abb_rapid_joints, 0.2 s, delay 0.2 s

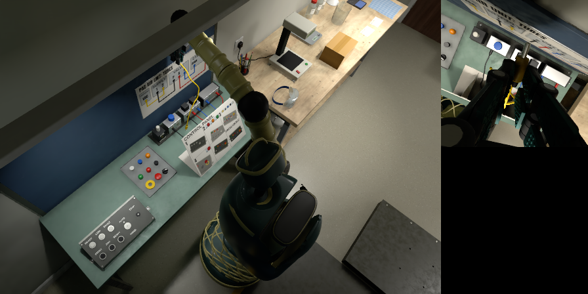R joints 165 -13 -20 77 20 -84 -24, 738 -233 562, 16 1 -99, 13 -99 1, 13. Torso joints 557. Base. Camera -24 521 1603, 25 -42 -87, -78 -62 8
MoveAbsJ [164.6,-13.0,-19.9,77.0,20.3,-83.7,-23.5], vmax, fine, tool0;
g_MoveTo 12.7;
Set_torso [556.9];
Set_base [0.0,0.0,0.0];

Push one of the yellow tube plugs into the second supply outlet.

MoveAbsJ [164.4,-13.6,-8.7,74.4,20.3,-81.0,-24.2], vmax, fine, tool0;
g_MoveTo 0.1;
